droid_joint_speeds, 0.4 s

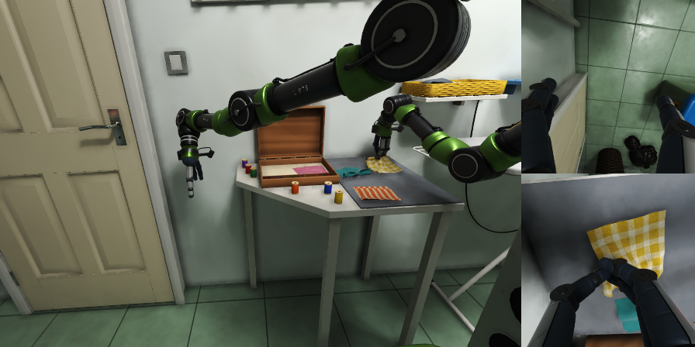R joints -13 31 88 -8 -79 -169, 684 -99 837, 0 -1 -100, -100 -1 0, 0, tips 0 -4 144, 12 -3 145, -12 4 148. L joints 42 64 21 -28 -115 -47, 529 683 818, 0 0 -100, -100 0 0, 126, tips 0 75 145, 12 -74 147, -12 -74 147. Torso joints 494. Base. Camera -313 480 1200, 92 -5 -39, -7 -100 -4

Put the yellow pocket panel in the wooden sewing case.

[-0.04, 0.03, 0.24, -0.05, -0.26, 0.02, 1.00, 0.000, 0.000, 0.000, 0.000, 0.000, 0.000, 0.000, 0.000, 0.000, 0.00, 0.00, 0.00, 0.00, 0.00, 0.00, 0.00, 0.000, 0.000, 0.000, 0.000, 0.000, 0.000, 0.000, 0.000, 0.000, 0.000, 0.000, 0.000, 0.000]
